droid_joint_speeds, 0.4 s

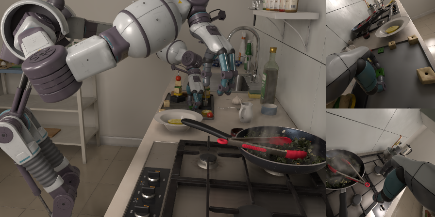R joints 75 74 -32 102 43 -115 80, 627 -655 269, -3 -1 -100, 25 -97 1, 76, tips 21 10 153, 30 106 155, 5 106 155. L joints 102 29 -96 88 106 -46 -32, 715 -67 -3, -7 -4 -100, -15 99 -3, 14, tips 25 -33 133, 26 -81 136, 9 -54 79. Torso joints 490. Base. Camera 355 -1470 480, 14 94 -32, 99 -15 0

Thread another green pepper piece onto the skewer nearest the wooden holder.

[0.00, 0.00, 0.00, 0.00, 0.00, 0.00, 0.00, 0.36, 0.000, 0.000, 0.000, 0.000, 0.000, 0.000, 0.000, 0.000, 0.000, 0.13, 0.04, 0.07, 0.09, 0.03, -0.12, 0.10, 1.00, 0.001, -0.005, -0.001, 0.000, 0.003, -0.001, 0.000, -0.003, 0.000, 0.001, 0.000, 0.000, 0.000]
